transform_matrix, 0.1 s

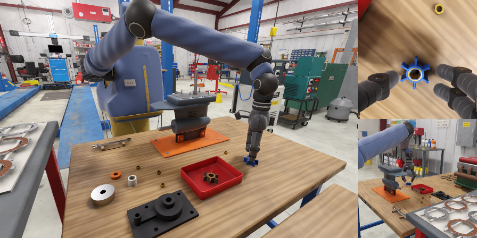R 866 230 49, -1 0 -100, -59 80 0, 50, tips 0 -37 177, 15 35 178, -15 35 178. Camera 1212 -310 384, -81 48 -33, 50 87 2
matrix: -0.805 -0.594 -0.005 0.866 -0.594 0.805 -0.003 0.230 0.006 0.000 -1.000 0.049; gripper: 0.050; thumb: 0.000 -0.037 0.177; index: 0.015 0.035 0.178; middle: -0.015 0.035 0.178

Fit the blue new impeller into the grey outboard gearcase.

matrix: -0.806 -0.592 -0.006 0.866 -0.592 0.806 -0.003 0.229 0.007 0.001 -1.000 0.028; index: 0.015 0.036 0.178
